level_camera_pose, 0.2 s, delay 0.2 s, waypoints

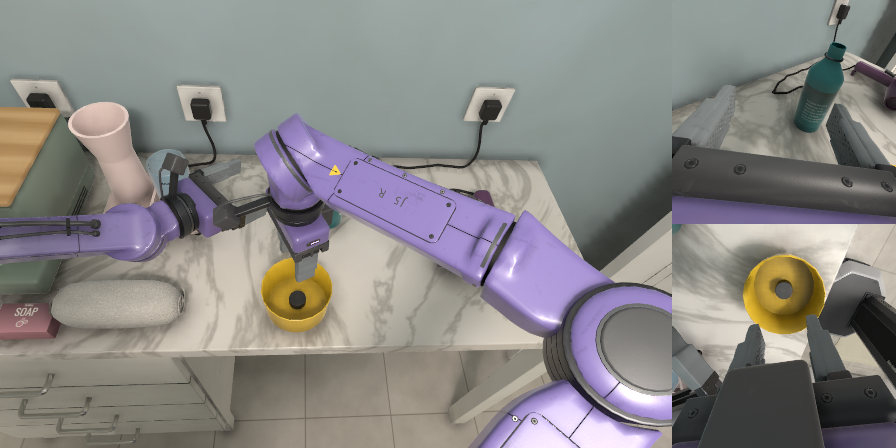R -19 525 323, 0 100 0, 47 0 -88, 45. L -105 540 479, 70 20 69, 70 0 -71, 94. Camera 678, 6 80 60, 100 -8 0
R495631331500600500547500412045 L474635370570520569570500429094

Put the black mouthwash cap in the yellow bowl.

hold
